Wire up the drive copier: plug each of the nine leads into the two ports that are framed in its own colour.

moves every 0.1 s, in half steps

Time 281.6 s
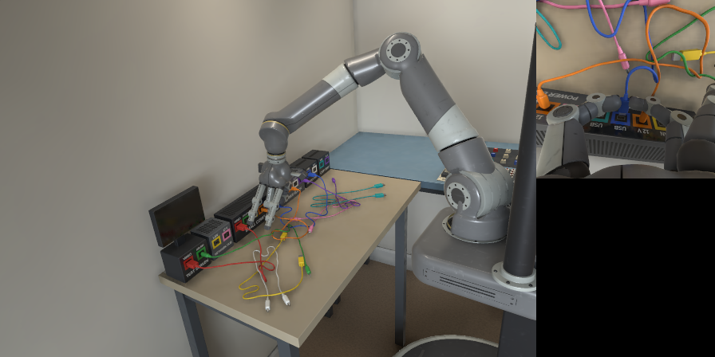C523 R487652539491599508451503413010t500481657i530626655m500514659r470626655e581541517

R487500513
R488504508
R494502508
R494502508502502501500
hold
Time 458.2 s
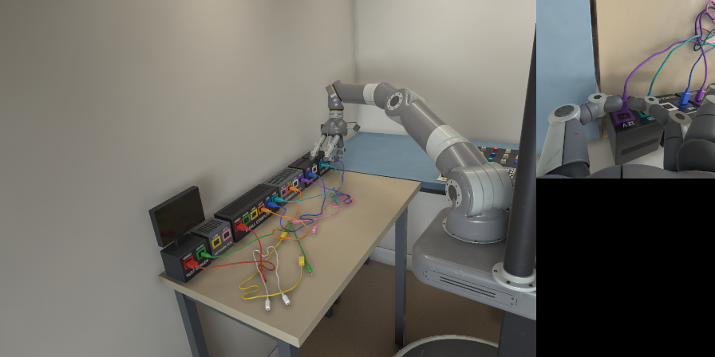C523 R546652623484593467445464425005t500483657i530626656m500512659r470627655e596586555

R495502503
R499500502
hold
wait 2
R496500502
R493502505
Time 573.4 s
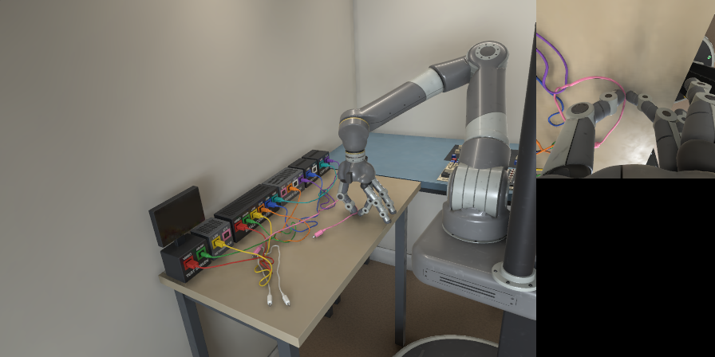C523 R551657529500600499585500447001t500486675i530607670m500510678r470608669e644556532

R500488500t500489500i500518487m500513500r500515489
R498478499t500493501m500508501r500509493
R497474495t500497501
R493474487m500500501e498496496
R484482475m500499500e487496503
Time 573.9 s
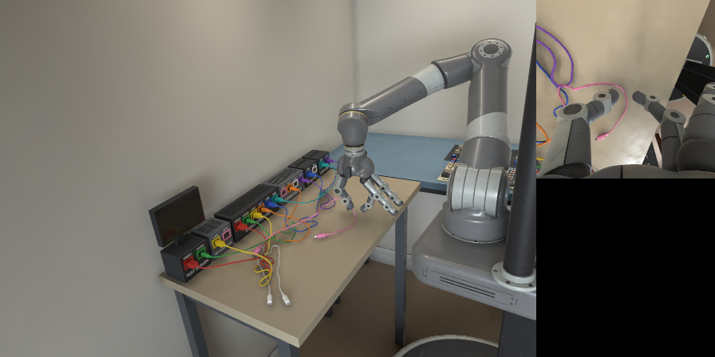C523 R550652528500600500585500447022t500476676i530624657m500522678r470625657e645554530

R476492460t500501500e474494507
R466496447500498500500e458492510
R461494437e450490511
R458494431500500500500e443488510
R458494431e440490508
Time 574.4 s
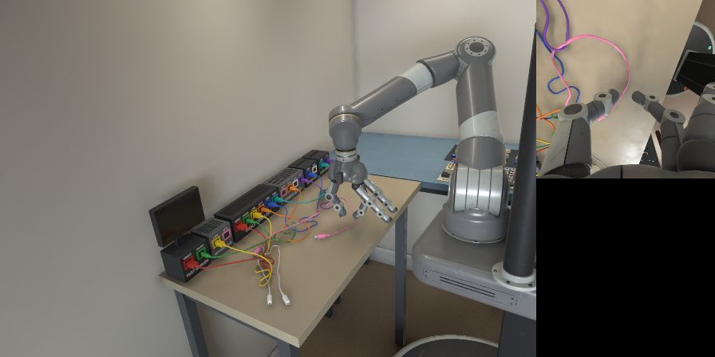C523 R541650513500600500585500448021t500477676i530624657m500521678r470625657e633551533

R459494433
R464494440
R472496455
R481498469
R491498485
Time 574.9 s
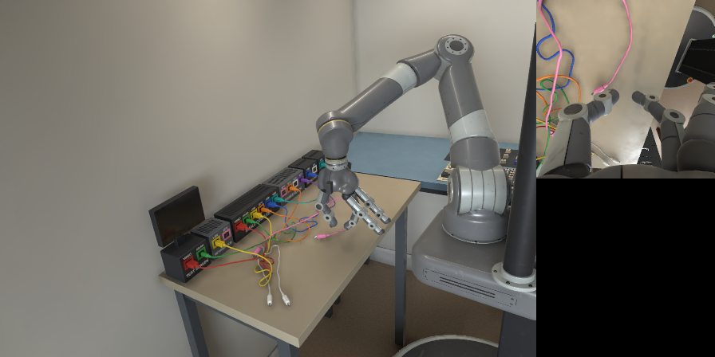C523 R532649498500600500585500448021t500477676i530624657m500521678r470625657e619549533

hold
hold
hold
hold
R497486500500504500500
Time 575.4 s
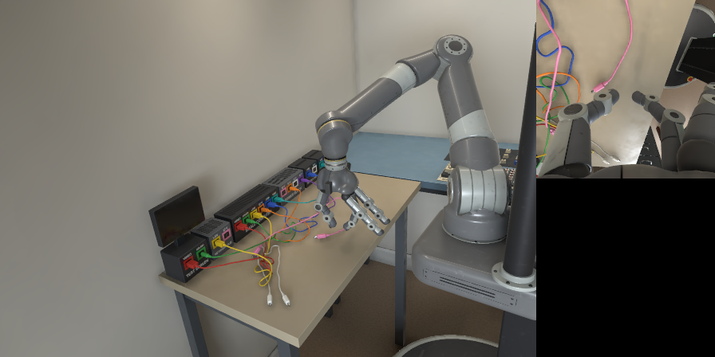C523 R532649498500600500585500448021t500477676i530624657m500521678r470625657e619549533

R495476503500512500500
R489482507500526500500
R482492509500540500500
R476496511500554500500
R473498514500564500500
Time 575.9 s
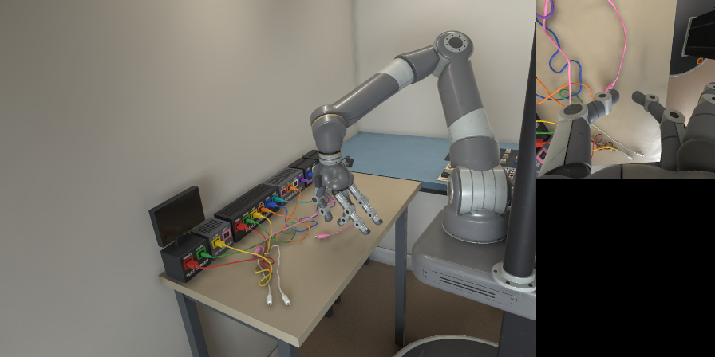C523 R528645500500600500565500424021t500477676i530624657m500521678r470625657e617545530

R470500515500566500500e476488488
R470502515500564500500e475490490
R476510514500556500500e476490491
R483518512502544501500e478494495
R491524505502526501500
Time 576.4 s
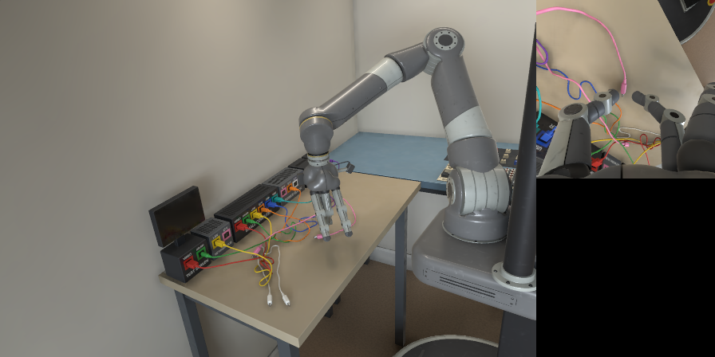C523 R520647503500600500514500401021t500477676i530624657m500521678r470625657e610542527

R496526502500510500500
hold
R500504500
hold
hold
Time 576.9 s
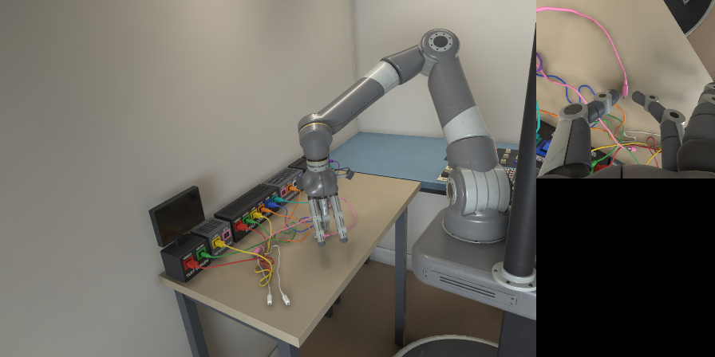C523 R520650504500600500509500400021t500477676i530624657m500521678r470625657e608543528

hold
R500512500
R498524499500502500500
R498530499
R500528500
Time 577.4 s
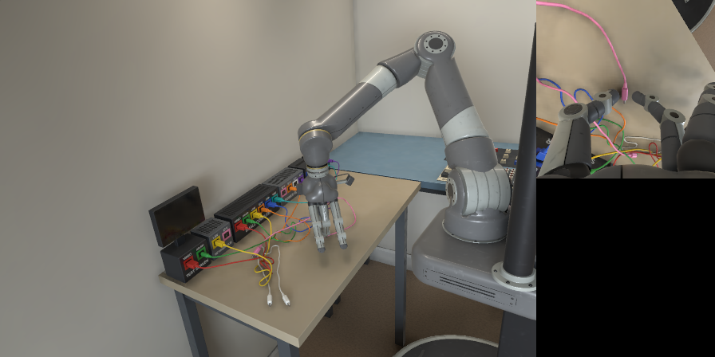C523 R520656504501600500508500400021t500477676i530624657m500521678r470625657e606544529

R500524500
R500518500
R500510500
hold
Rt500499500
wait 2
Rt500504500m500496500
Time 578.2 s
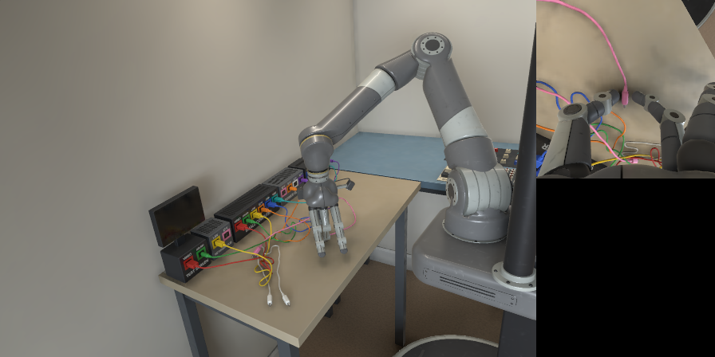C523 R520658504500600500508500400020t500477675i530624657m500521678r470625657e604545530

hold
Rm500496500
Rt500504500m500496500
Rt500504500m500496500
Rm500496500
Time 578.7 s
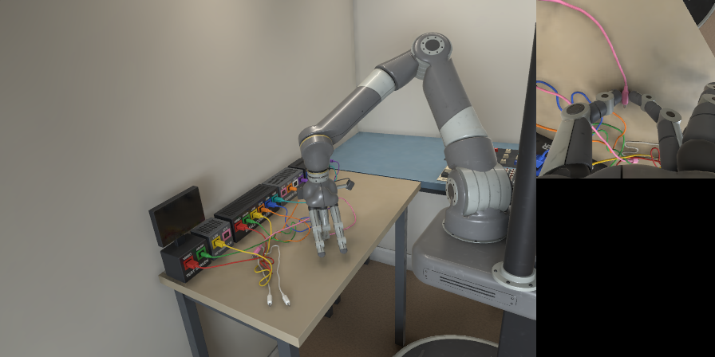C523 R520658504500600500508500400010t500481676i530624657m500515678r470625657e604545530

Rt500504500m500496500
Rt500504499m500493498r500499500
Rt500513494i500497503m500479490r500496503
Rt500522489i500493506m500467481r500493506
Rt500524488i500491508m500465479r500492506
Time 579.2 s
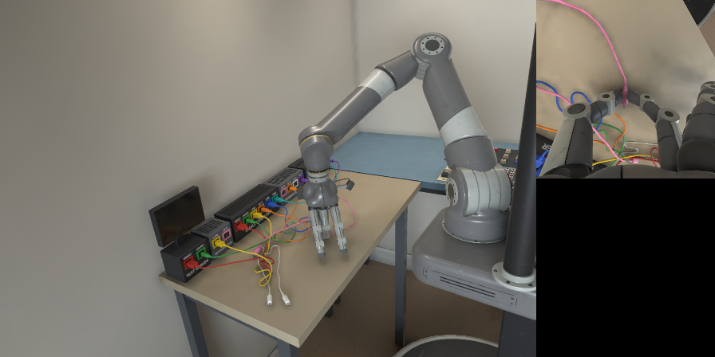C523 R520659504500600500508500400005t500484675i530620661m500512677r470620661e604545530

Rt500524488i500492506m500464479r500492506
R501500498i500491506r500492506
R501486498i500494504r500492505
R500466500500502500500r500492505
R498444506500508500500i500502499r500492505
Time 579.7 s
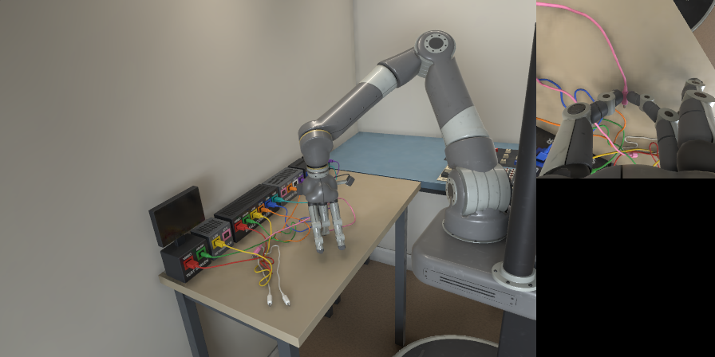C523 R520653504500600500507500400005t500484675i530604672m500512677r470607670e606544528

R496432515500512500500r500492505e528484481
R493422525500520500500r500492505e526484480
R489420532498526499500
R486432543497530500500
R485452554494532501500
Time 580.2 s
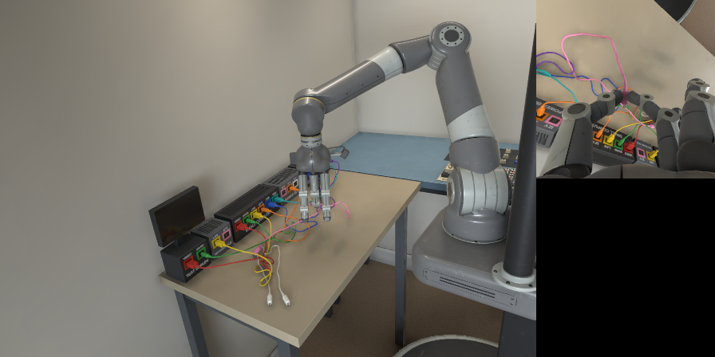C523 R517634513499600499484498401005t500484675i530607671m500512677r470598675e612539523

R486482568493530499500
R483508579492528501500
R479524593489530504500
R480532605488534506500e495546550
R480536607489534507500e497550552
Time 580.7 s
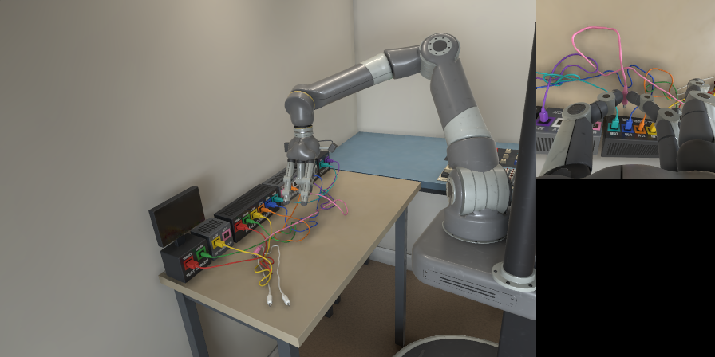C523 R512638538495599488455487411005t500484675i530607671m500512677r470598675e611546531

R480534602489532507500
R473532584493524505500
R467532566496516505500
R466526542500508503500
R474518526
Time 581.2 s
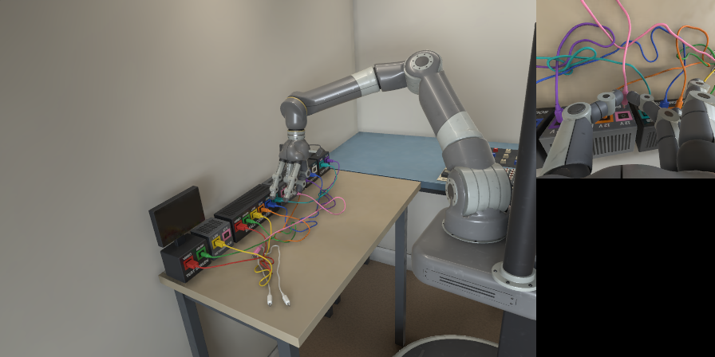C523 R504646556490598484442481421005t500484675i530607671m500512677r470598676e605558541

R486508512502500501500
R496502502
R500500500502500501500
hold
hold
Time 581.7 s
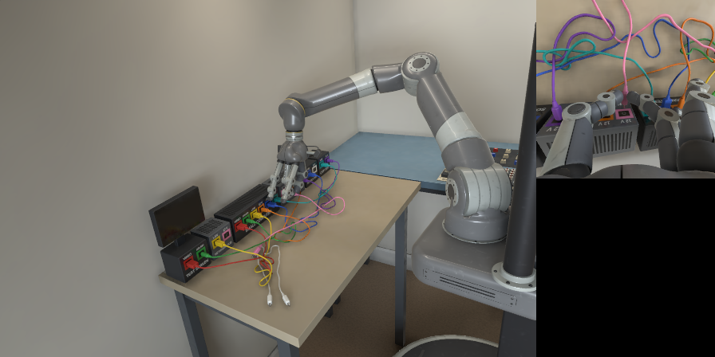C523 R502647557489598485442481421005t500484675i530607671m500512677r470598676e603559542

R501498498
Ri500506496r500508495
Rr500515491
Ri500506496r500515491
Ri500506496r500514490
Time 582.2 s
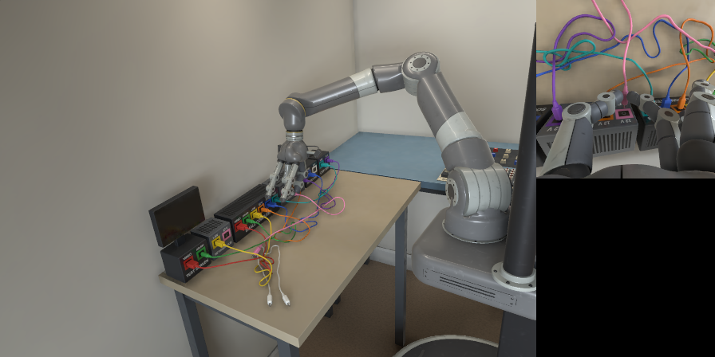C523 R502647557489598485442481421005t500484675i530613667m500512677r470613667e603559542

Ri500505496r500512490
Ri500505496r500511491
Ri500506495r500508493
hold
hold
